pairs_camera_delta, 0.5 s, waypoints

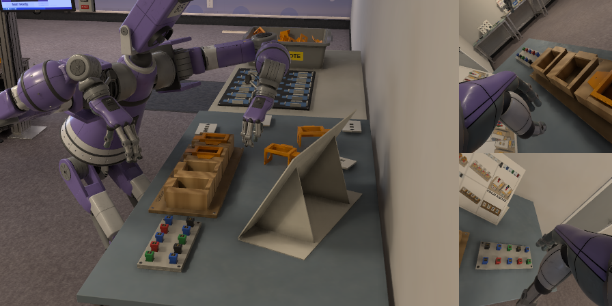R -271 -8 1544, 0 92 39, 76 25 -60, 96, tips 15 -12 123, 21 106 124, 4 106 125, -13 107 122. L 71 -39 1901, 0 91 41, 46 -36 81, 28, tips 15 -26 124, 24 -69 125, 6 -68 125, -10 -40 66. Base. Camera 843, 0 -92 -39

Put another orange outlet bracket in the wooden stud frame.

R: position x=+0 y=+0 z=+0 thumb thumb_x=+0 thumb_y=+0 thumb_z=+0 index index_x=+0 index_y=+0 index_z=+0 middle middle_x=+0 middle_y=+0 middle_z=+0 ring ring_x=+0 ring_y=+0 ring_z=+0 | L: position x=+28 y=-29 z=+53 rotation rx=+0.1 ry=+37.3 rz=+16.4 thumb thumb_x=+0 thumb_y=+0 thumb_z=+0 ring ring_x=+0 ring_y=+0 ring_z=+0 | base forward=+0 left=+0 turn_left=+0.0
